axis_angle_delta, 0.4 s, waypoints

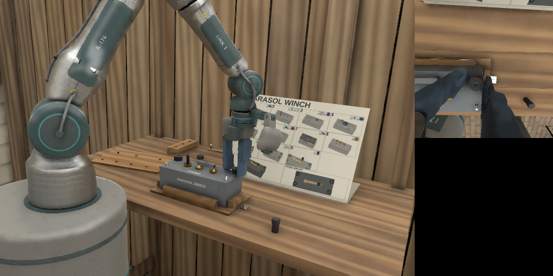R 461 -191 95, 1 -1 -100, -5 -100 0, 36. Base. Camera -322 -802 465, 70 66 -27, 70 -72 4

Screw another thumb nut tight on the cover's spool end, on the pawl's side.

position: 1.2 0.2 0.1; rotation: -0.06 -0.02 1.00 45.3
